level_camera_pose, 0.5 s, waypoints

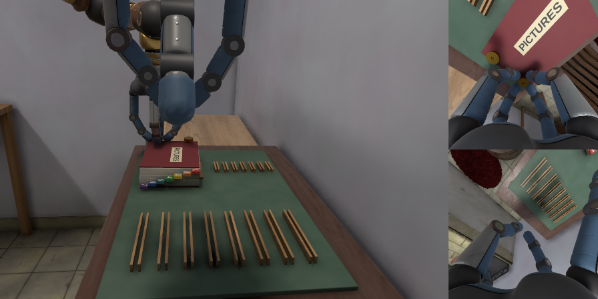R -45 58 334, 0 100 0, 99 0 13, 9, tips 0 -14 179, 146 0 157, 0 14 179, -146 0 158. L -160 259 808, 0 100 0, 7 0 -100, 24, tips 0 22 179, 22 0 179, 0 -22 179, -22 0 179. Base. Camera 1217, 2 34 94, 100 -5 0
R489515333500600500599500513009t500500500i500500500m500500500r500500500 L460565452500600500507500400024t500500500i500500500m500500500r500500500 B500500500

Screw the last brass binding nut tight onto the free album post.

L460565452500600500434500425004t500492496i488500494m500511494r512500494
